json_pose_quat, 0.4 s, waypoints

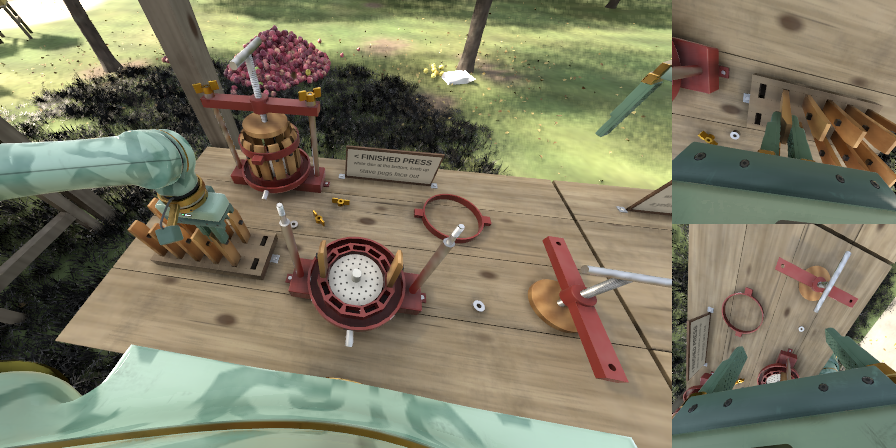R 471 -383 1172, 0 0 -100, -83 -56 0, 110. L 368 306 947, 0 0 -100, -1 100 0, 11. Base. Head 9 54. Camera 138 11 1367, 58 9 -81, 15 -99 0
{"right": {"position": [0.471, -0.383, 1.172], "rotation": [0.001, -0.884, 0.467, 0.002], "gripper": 0.110}, "left": {"position": [0.368, 0.306, 0.947], "rotation": [0.001, -0.004, 1.000, -0.002], "gripper": 0.011}, "base": [0.000, 0.000, 0.000], "head": [0.152, 0.941]}

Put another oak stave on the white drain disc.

{"right": {"position": [0.470, -0.384, 1.172]}, "left": {"position": [0.380, 0.252, 1.008], "rotation": [0.001, -0.012, 1.000, 0.001], "gripper": 0.000}, "head": [0.149, 0.942]}
